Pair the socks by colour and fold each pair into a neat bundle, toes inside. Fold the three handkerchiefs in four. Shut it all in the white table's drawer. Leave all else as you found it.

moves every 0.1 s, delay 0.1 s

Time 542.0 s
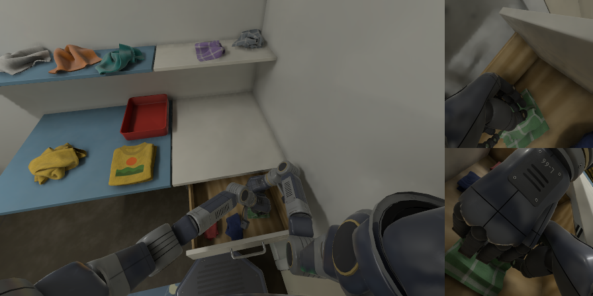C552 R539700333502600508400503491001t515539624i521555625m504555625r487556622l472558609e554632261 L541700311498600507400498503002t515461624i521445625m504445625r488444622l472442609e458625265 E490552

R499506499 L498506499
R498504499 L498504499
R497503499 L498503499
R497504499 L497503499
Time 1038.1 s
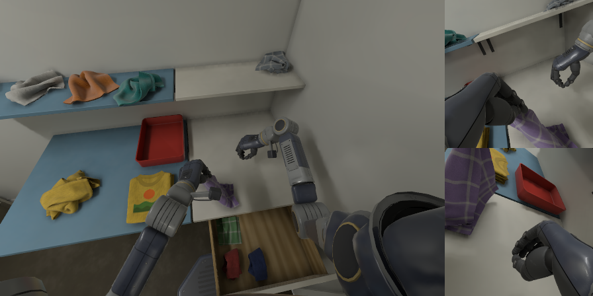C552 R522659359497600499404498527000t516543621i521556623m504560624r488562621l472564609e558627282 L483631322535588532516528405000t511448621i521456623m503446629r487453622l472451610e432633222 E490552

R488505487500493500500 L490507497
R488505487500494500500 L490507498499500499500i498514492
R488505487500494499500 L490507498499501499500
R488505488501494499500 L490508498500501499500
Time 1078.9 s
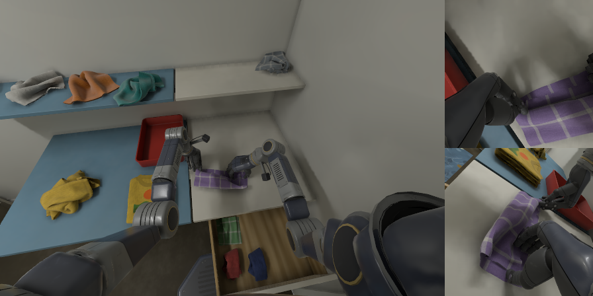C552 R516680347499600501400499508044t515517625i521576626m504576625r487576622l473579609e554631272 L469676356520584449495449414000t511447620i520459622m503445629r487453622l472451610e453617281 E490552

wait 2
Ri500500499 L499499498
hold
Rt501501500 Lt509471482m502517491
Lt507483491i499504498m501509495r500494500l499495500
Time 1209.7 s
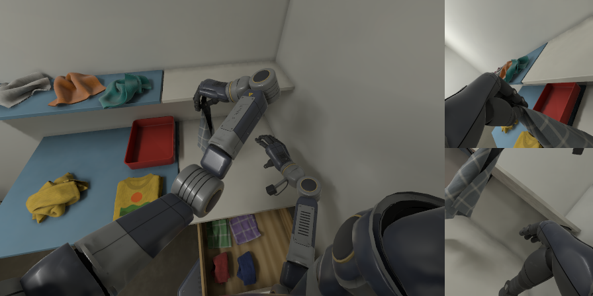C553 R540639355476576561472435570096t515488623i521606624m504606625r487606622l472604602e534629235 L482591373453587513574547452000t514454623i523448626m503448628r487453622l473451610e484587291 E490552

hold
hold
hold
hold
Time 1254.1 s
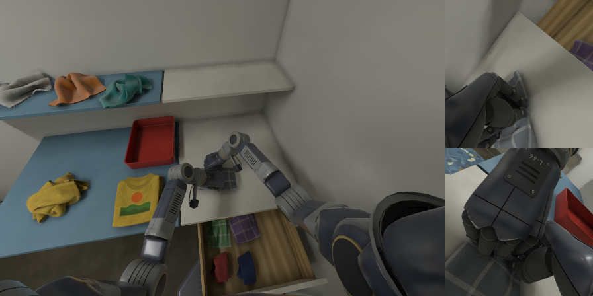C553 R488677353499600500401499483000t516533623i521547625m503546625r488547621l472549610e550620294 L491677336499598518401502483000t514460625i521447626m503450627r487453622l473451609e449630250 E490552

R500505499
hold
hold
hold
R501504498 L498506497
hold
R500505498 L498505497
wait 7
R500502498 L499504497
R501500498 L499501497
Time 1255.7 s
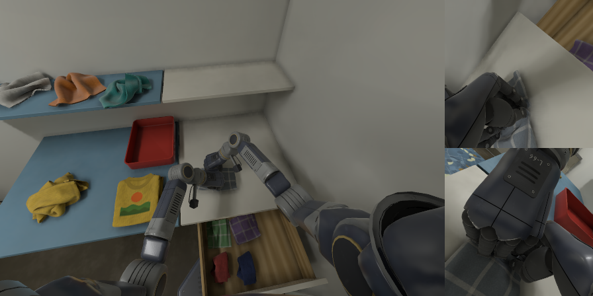C553 R488677353499600500401499483000t516534624i521548625m503546625r488547621l472549610e550620294 L491677336499598518401502483000t514460625i521447626m503450627r487453622l473451609e449630250 E490552

R501496499 L499497497
R500493499 L499494497
R500490498t504539479 L499491498i498524488
R500489498 L499490498
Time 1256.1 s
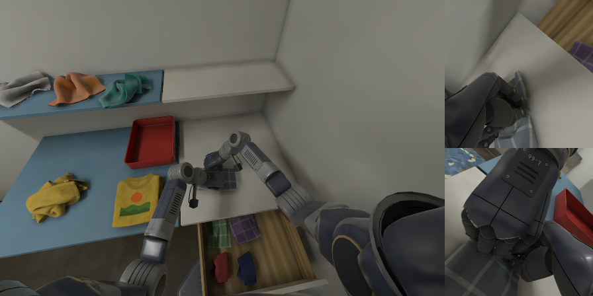C553 R488675352500600500401500483000t516536623i522549625m504545625r488547621l472549610e551620293 L491675334499599517401502483000t513459625i521447626m503451627r487453622l473451609e449630249 E490552

R500490499 L500489498
R500490499 L500490499
R500489499 L499490499
R500490499 L499490499
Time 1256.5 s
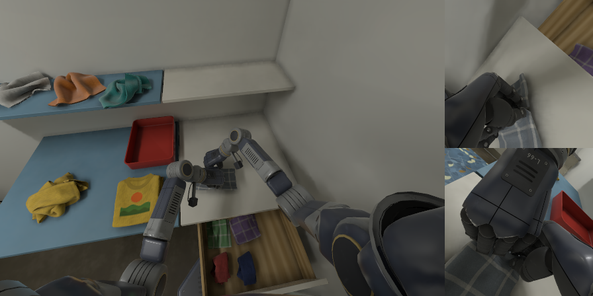C553 R488671352500600500401500483000t516536623i522549625m504545625r488547621l472549610e551620294 L491671334499598517401501483000t513459625i521447626m503451627r487453622l473451609e449630250 E490552

R499490499 L500490498
R499491498 L500491498
R499492498 L499493499
R499494499 L499495499
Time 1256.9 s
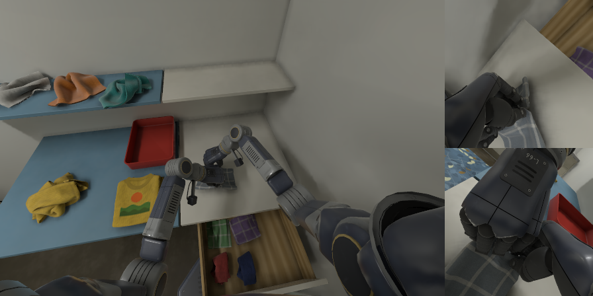C553 R488667352500600500401500483000t516536623i522549625m504545625r488547621l472549610e552620294 L491667334499598517401501483000t513459625i521447626m503451627r487453622l473451609e449630250 E490552

hold
hold
hold
hold
R500495498 L499495498
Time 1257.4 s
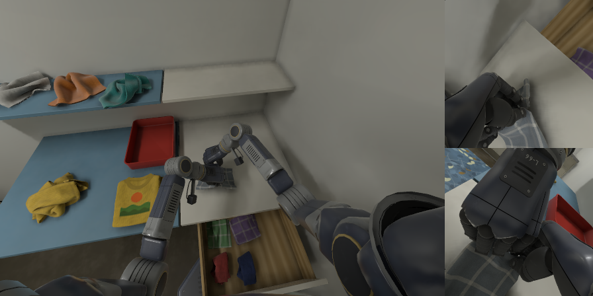C553 R488665352500600500401500483000t516536623i522549625m504545625r488547621l472549610e552619294 L491665334499598517401501483000t513459625i521447626m503451627r487453622l473451609e449630251 E490552

R500491498 L500491498500501500500
R501487498501501501500 L501487498501502501500
R502485497 L501485498501502501500
R503483496501500500500 L502482497501502501500
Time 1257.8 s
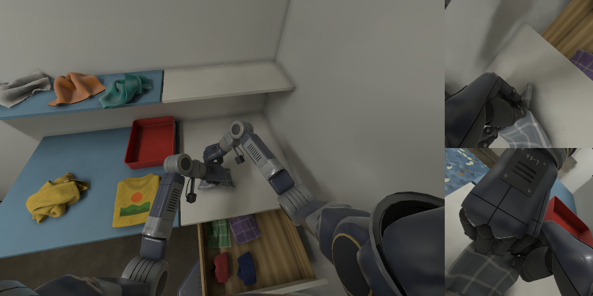C553 R489661352499600501401499484000t516536623i522549625m504545625r488547621l472549610e552620294 L492661334498598518401501485000t513459625i521447626m503451627r487453622l473451609e450630251 E490552

R503482496501500500500 L503481496501503501500
R503482495501500501500 L504482495501503501500
R504482495501501501500 L504483495500502501500
R505483495 L504483495500502501500
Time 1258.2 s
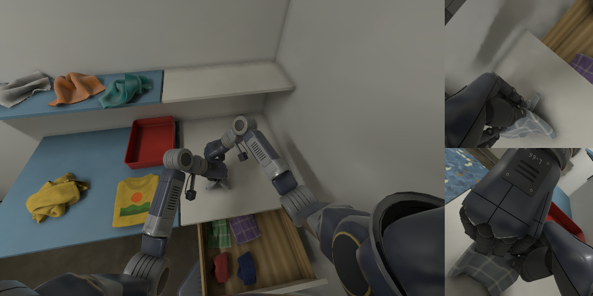C553 R490653351498600502401498484000t516536623i522549625m504545625r488547621l472549610e554620293 L493653333497598519401499489000t513459625i521447626m503451627r487453622l473451609e450629253 E490552

R505484494501500500500 L505484495501503501500
R506485493502500500500 L506485494501503502500
R507485493502500501500 L507485493501502502500
R508486492 L508486491500502502500
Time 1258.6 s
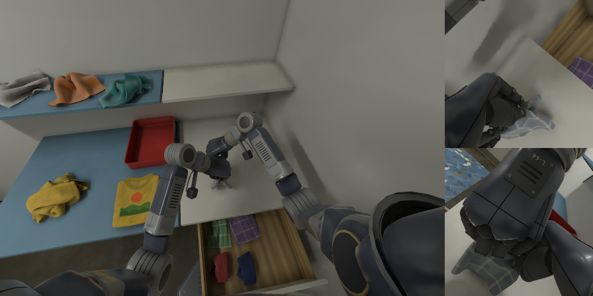C553 R493646349497600505401498485000t516536623i522549625m504545625r488547621l472549610e555621292 L496646331495598520400497493000t513459625i521447626m503451627r487453622l473451609e451629256 E490552

R509486490501500500500 L509486491500502502500
R510487490501500500500 L511487491501502502500
R511487489501500501500 L511487489501502502500
R511488489501500501500 L511488489
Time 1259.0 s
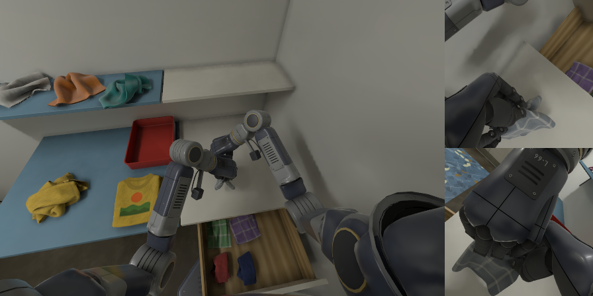C553 R497640346496600506401497485000t516536623i522549625m504545625r488547621l472549610e557622289 L500640328493597521400494495000t513459625i521447626m503451627r487453622l473451609e453628258 E490552

R510490490501500500500 L510490490500501501500
R508493492501500500500 L508493492500502501500
R506495493 L506495493
L503497495
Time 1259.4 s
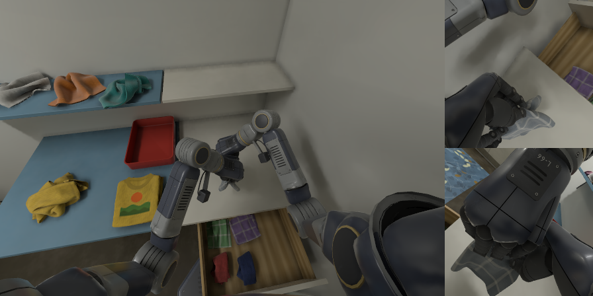C553 R502636342495600508401496485000t516536623i522549625m504545625r488547621l472549610e558623286 L505636324492597522400492498000t513459625i521447626m503451627r487453622l473451609e455627259 E490552

R500499498 L501499498501500500500
hold
hold
hold
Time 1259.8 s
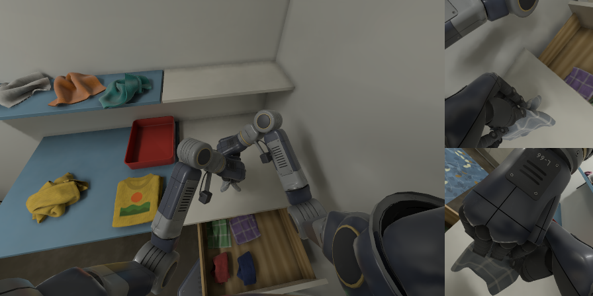C553 R503635341495600508401496485000t516536623i522549625m504545625r488547621l472549610e558624285 L505635323492597523400492498000t513459625i521447626m503451627r487453622l473451609e455627259 E490552

hold
hold
hold
hold
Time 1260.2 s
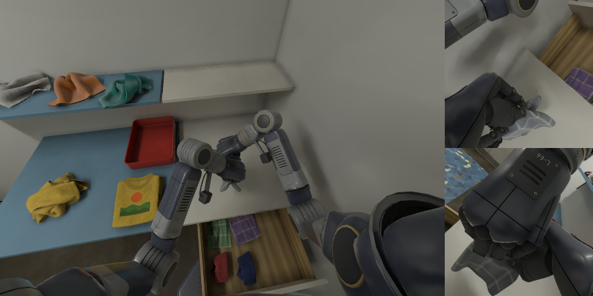C553 R503635341495600508401496485000t516536623i522549625m504545625r488547621l472549610e558624285 L505635323492597523400492498000t513459625i521447626m503451627r487453622l473451609e455627259 E490552

hold
hold
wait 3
B497500500
B488501500
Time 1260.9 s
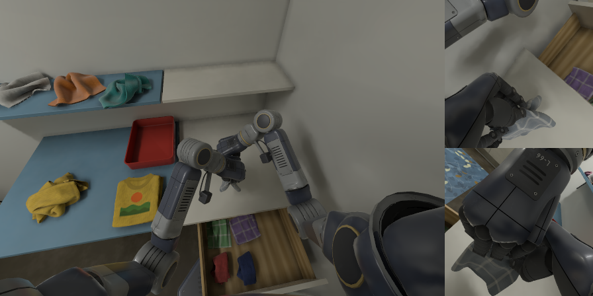C553 R503635341495600508401496485000t516536623i522549625m504545625r488547621l472549610e558624285 L505635323492597522400492498000t513459625i521447626m503451627r487453622l473451609e455627259 E490552

B474502500
L499498495 B460503499
B450504499
B444505499
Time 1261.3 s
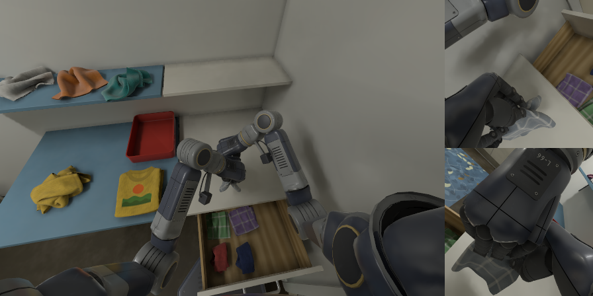C553 R504641337495600507402496483000t516536623i522549625m504545625r488547621l472549610e561629281 L507641319491597522400492496000t513459625i521447626m503451627r487453622l473451609e458633253 E490552

B442505499
B444505499
B450504499
B460503499
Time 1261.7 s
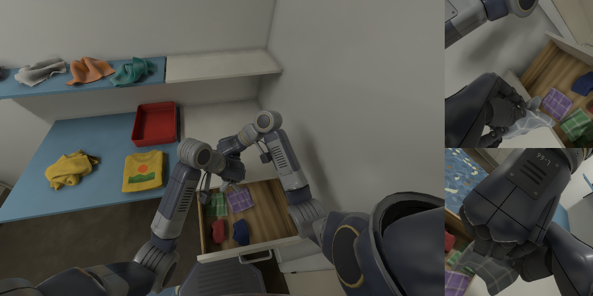C552 R505638338495600508401496484000t516536623i522549625m504545625r488547621l472549610e561626284 L508638321491597523400492497000t513459625i521447626m503451627r487453622l473451609e458630256 E490552

B471502500
B485501500
hold
hold
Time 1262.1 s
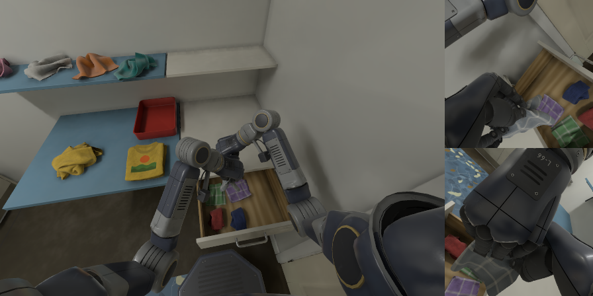C552 R502637340495600508401496483000t516536623i522549625m504545625r488547621l472549610e558626286 L505637322491597523400492497000t513459625i521447626m503451627r487453622l473451609e455630258 E490552

L500501500
hold
hold
hold
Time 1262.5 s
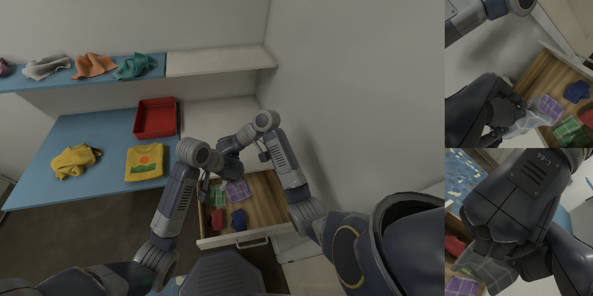C552 R504638338495600508401496484000t516536623i522549625m504545625r488547621l472549610e560626284 L507638321491597522400492497000t513459625i521447626m503451627r487453622l473451609e456630256 E490552

hold
hold
hold
hold
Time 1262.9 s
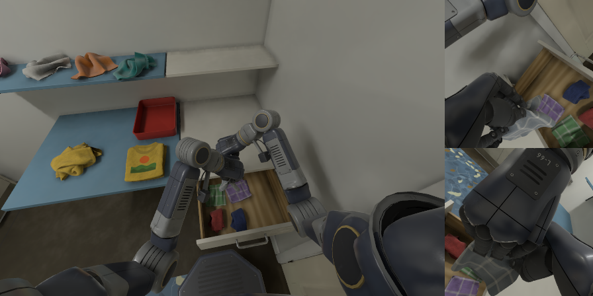C552 R504638338495600508401496484000t516536623i522549625m504545625r488547621l472549610e560626284 L507638321491597522400492497000t513459625i521447626m503451627r487453622l473451609e456630256 E490552

hold
R499503499 L499503498
R499510499e501510498 L499510499e502508502
R499518499e501518499 L499518499e502517503
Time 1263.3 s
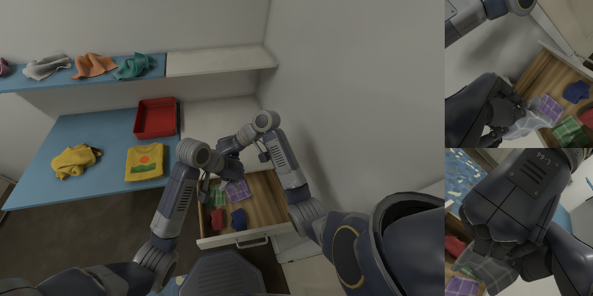C552 R504638338495600508401496484000t516536623i522549625m504545625r488547621l472549610e560626284 L507638321491597523400492497000t513459625i521447626m503451627r487453622l473451609e456630256 E490552

R499523499e502522498 L499524499e502521502
R499525499e501522497 L499525499e501520500
R499523498e501521497 L499523498e501520501
R499519498e501520499 L499520499e502519503
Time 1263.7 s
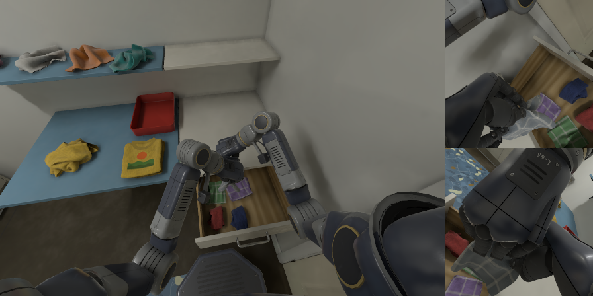C552 R503639338495600508402496483000t516536623i522549625m504545625r488547621l472549610e559626284 L506639321491597522400492496000t513459625i521447626m503451627r487453622l473451609e456630255 E490552

R499518499e502520500 L499519499e503519503
R499518500e502520501 L499517499e503519504
R500513499e502517502 L499512499e504516506
hold
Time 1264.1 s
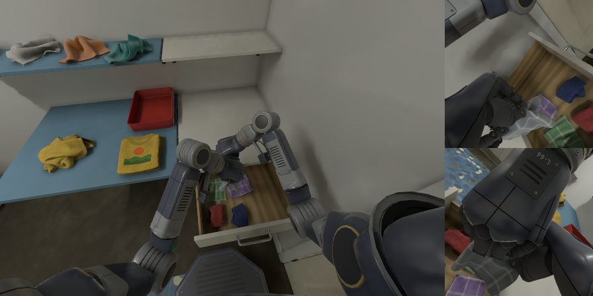C552 R501637337495600508401496483000t516536623i522549625m504545625r488547621l472549610e557624283 L504636320491597522400492496000t513459625i521447626m503451627r487453622l473451609e454628254 E490552

R499500499
hold
hold
hold
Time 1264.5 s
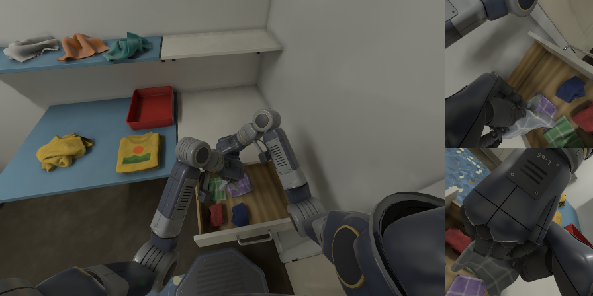C552 R504638340495600508401496484000t516536623i522549625m504545625r488547621l472549610e561626286 L507638322491597523400492497000t513459625i521447626m503451627r487453622l473451609e457630258 E490552

hold
hold
hold
hold
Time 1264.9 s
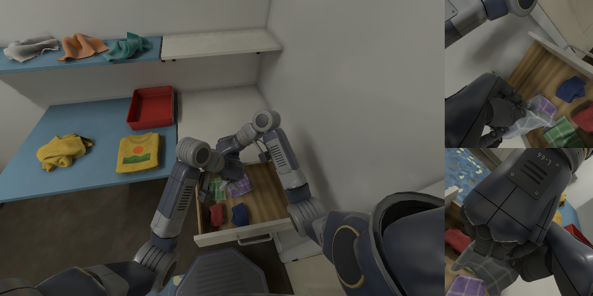C552 R504638340495600508401496484000t516536623i522549625m504545625r488547621l472549610e561626286 L507638322491597522400492497000t513459625i521447626m503451627r487453622l473451609e457630258 E490552

hold
hold
hold
hold
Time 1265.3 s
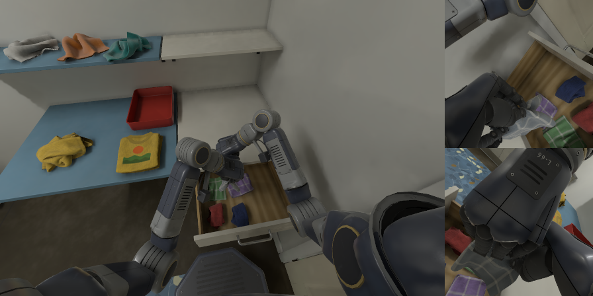C552 R504638340495600508401496484000t516536623i522549625m504545625r488547621l472549610e561626286 L507638322491597522400492497000t513459625i521447626m503451627r487453622l473451609e457630258 E490552

R502503499 L503503499
R506505499500500499500 L506506499500500499500
R509507500 L509508499
R510509500501500498500 L511509499500500498500
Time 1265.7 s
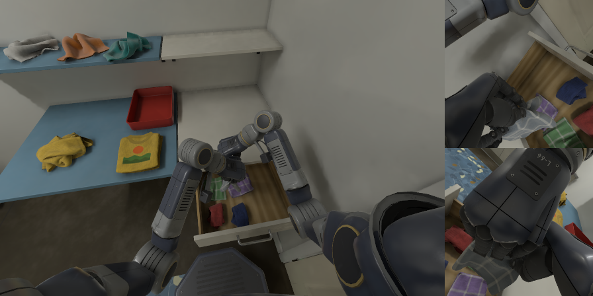C552 R506639340496600508401497484000t516536623i522549625m504545625r488547621l472549610e561626285 L509639322492597522400493497000t513459625i521447626m503451627r487453622l473451609e457630258 E490552

R512511500 L513511499
R514511499500500498500 L513512500500500498500
R514511499500500498500 L514511500501500498500
R514511500501499498500 L514511500501500498500
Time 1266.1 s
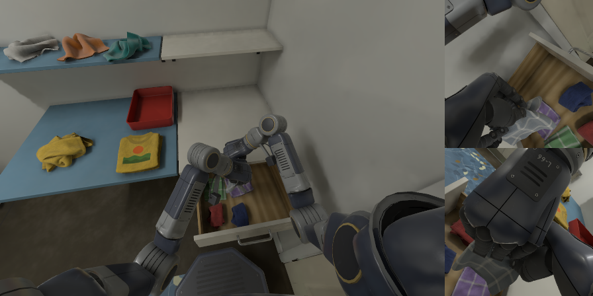C552 R512644340498600508401500484000t516536623i522549625m504545625r488547621l472549610e562628282 L515644323494597522400495497000t513459625i521447626m503451627r487453622l473451609e458630257 E490552

R514512500501499498500 L514511500500500498500
R514512501500500498500 L514512500500500498500
R514511501500500497500 L514511500501500498500
R514511501 L514511500500500498500
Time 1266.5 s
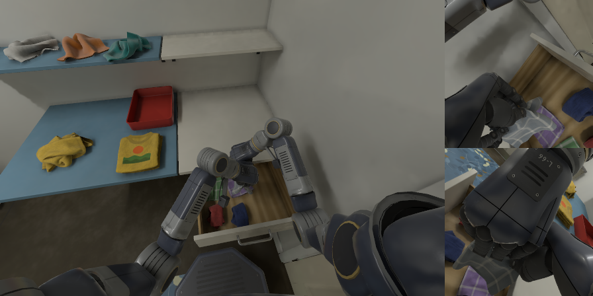C552 R519649341501600509401502483000t516536623i522549625m504545625r488547621l472549610e563628279 L522649323497597522400497497000t513459625i521447626m503451627r487453622l473451609e458630256 E490552

R514511501501500498500 L514511501500500498500
R514511501501500497500 L514511501500500497500
R514511501501500496500 L514511501501500496500
R514511501501500496500 L514511501501500495500
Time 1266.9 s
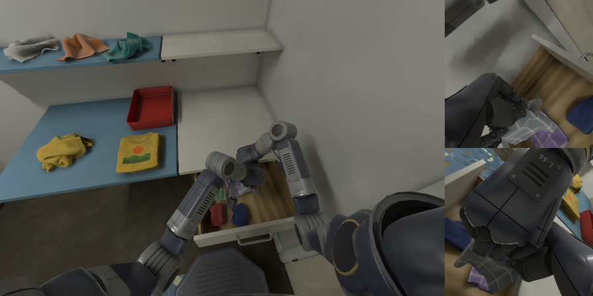C552 R525653342504599510402506483000t516536623i522549625m504545625r488547621l472549610e563629277 L528653324499598522400500497000t513459625i521447626m503451627r487453622l473451609e459630256 E490552

R513511501501500495500 L513511501500500495500
R513511501501500495500 L513511502500500495500
R514511502501500495500 L514511502501500495500
R514511502500500495500 L514511501501500495500
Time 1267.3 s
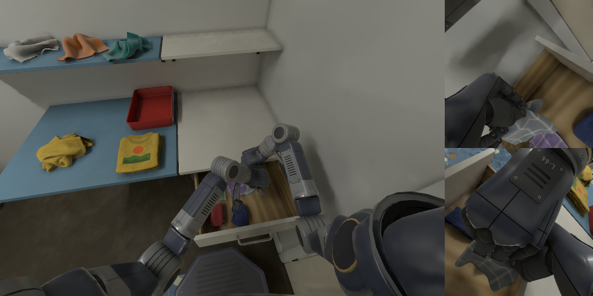C552 R533659343512599511402513483000t516536623i522549625m504545625r488547621l472549610e564629276 L536659325507597523400508497000t513459625i521447626m503451627r487453622l473451609e460630256 E490552

R514510502501500496500 L514510501500500496500
R515510501501500496500 L514510502500500495500
R514510501501500495500 L514510502501500495500
R514510502501500494500 L513510501501500495500
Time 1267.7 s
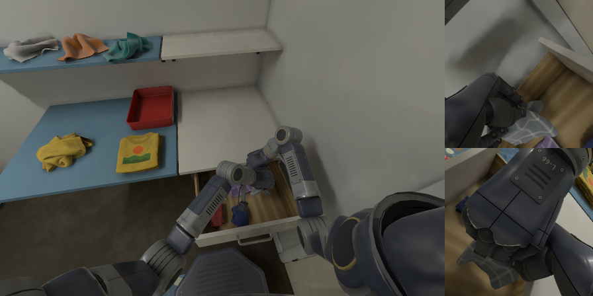C552 R540664344518598512403520483000t516536623i522549625m504545625r488547621l472549610e565630275 L543664326514596523401515497000t513459625i521447626m503451627r487453622l473451609e461629257 E490552

R514510502501500494500 L514510501501500494500
R514510502501500493500 L514510502500500493500
R514510502502500493500 L514509502500500492500
R514509502502500493500 L514508502501500492500
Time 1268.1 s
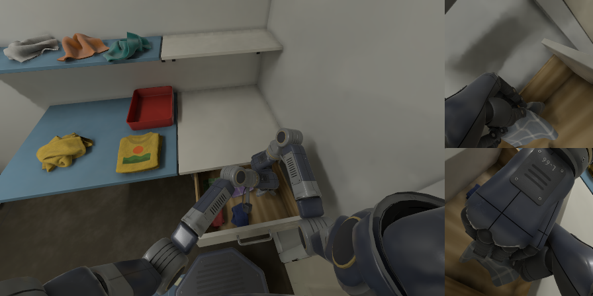C552 R546668345526596513406528483000t516536623i522549625m504545625r488547621l472549610e566630274 L549667327521595523403522497000t513459625i521447626m503451627r487453622l473451609e463629258 E490552

R513509501501500494500 L513508501501500493500
R512508501501500494500 L511507501500500494500
R510506501501500495500 L509506501500500495500
R507505500501500496500 L507504500501500496500
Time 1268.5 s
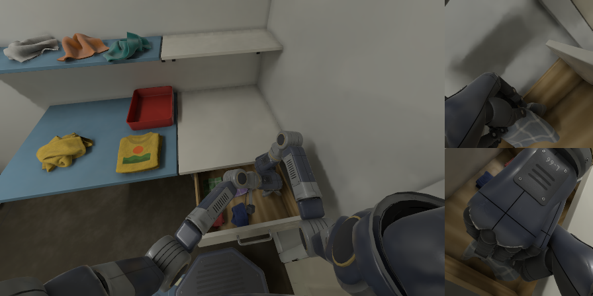C552 R553672346536592515409538484000t516536623i522549625m504545625r488547621l472549610e566630273 L556671329532592523406533497000t513459625i521447626m503451627r487453622l473451609e465628259 E490552

L503502499
L500501499
hold
hold
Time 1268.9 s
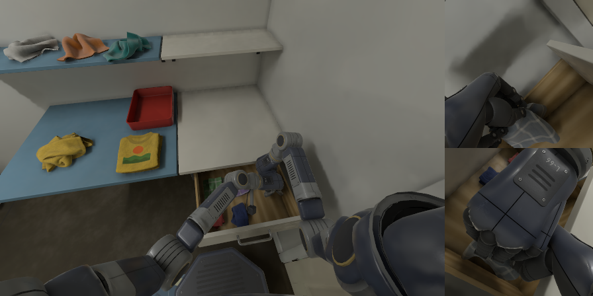C552 R555673347539591516410541485000t516536623i522549625m504545625r488547621l472549610e566630273 L558672329534591524407536497000t513459625i521447626m503451627r487453622l473451609e466627260 E490552

hold
hold
hold
hold
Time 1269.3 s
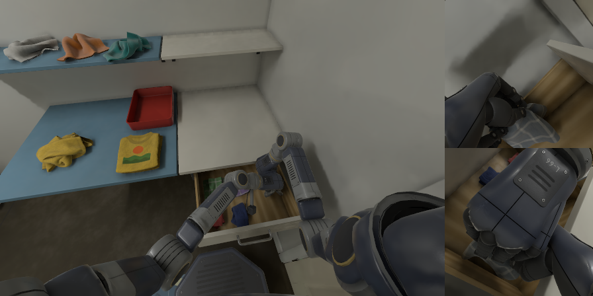C552 R554673347539591516410541485000t516536623i522549625m504545625r488547621l472549610e566630273 L558672329534591524407536497000t513459625i521447626m503451627r487453622l473451609e466627260 E490552

hold
hold
hold
hold
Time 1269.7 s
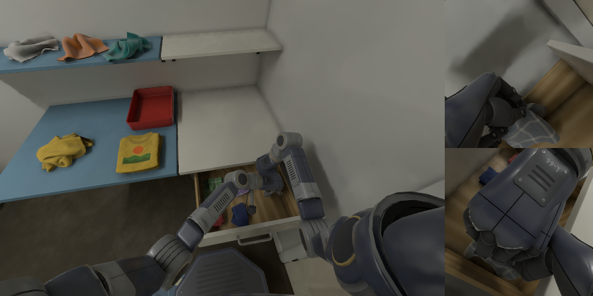C552 R554673347539591516410541485000t516536623i522549625m504545625r488547621l472549610e566630273 L558672329534591524407536497000t513459625i521447626m503451627r487453622l473451609e466627260 E490552

hold
R501502500 L501501499
R502503500 L502502499
R503505500 L503503500
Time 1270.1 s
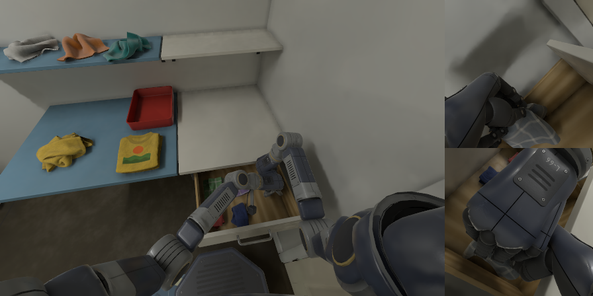C552 R555673347539591516410541484000t516536623i522549625m504545625r488547621l472549610e566630273 L558672329534591524407536497000t513459625i521447626m503451627r487453622l473451609e466627260 E490552

R504506500 L504503500
R504507499 L504504500
R504508499 L503506500
R503509500 L502507499
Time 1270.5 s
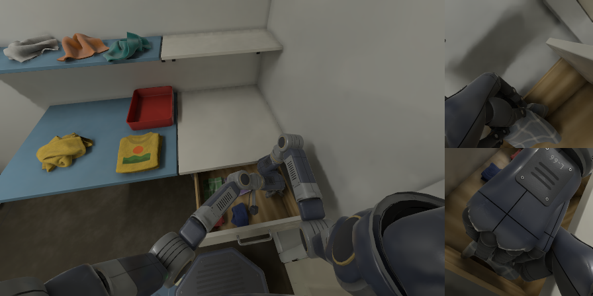C552 R557676347539591516410541484000t516536623i522549625m504545625r488547621l472549610e566630273 L560674329534591524407536497000t513459625i521447626m503451627r487453622l473451609e467626261 E490552

R501509500 L501507499t506464481i498521490m502512493
R501509499 L501507499t505471487i499516493m502510495
R500510499 L501508499t504478491i499513495m502508496
R500509499 L500508499i498512495
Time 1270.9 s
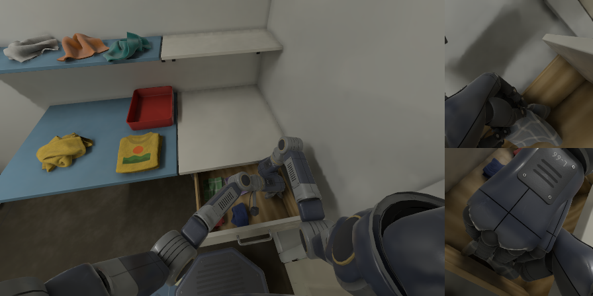C552 R558680347539591515410541485000t516536623i522549625m504545625r488547621l472549610e566630272 L561678329534591524407536497000t514459625i523447626m504450627r487453622l473451609e468626262 E490552

R498508499 L498507498
R495506498 L494505498
R491504498 L491504497
R490502498 L490502497
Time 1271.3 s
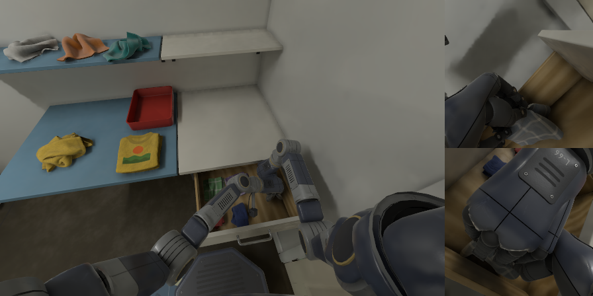C552 R557684347539591515410541484000t516536623i522549625m504545625r488547621l472549610e565630272 L560681329534591524407536497000t514459625i523447626m505450627r487453622l473451609e468625262 E490552

R490501497 L490501497
R490501497 L489500497
R490501498 L489500498
R490500498 L490500498
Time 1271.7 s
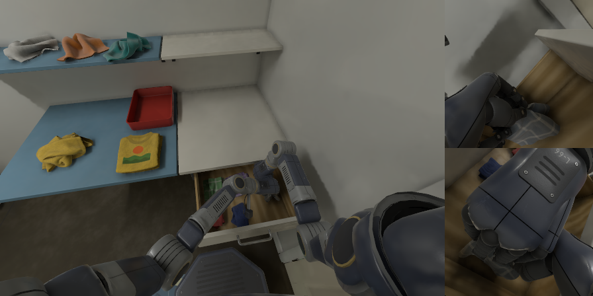C552 R552684346539591515410541485000t516536623i522549625m504545625r488547621l472549610e564631271 L555681328534591524407536497000t514459625i523447626m505450627r487453622l473451609e466627260 E490552

R490500497 L490501497
R490501497 L490501497
R491501498 L490501498
R492500498 L491501498
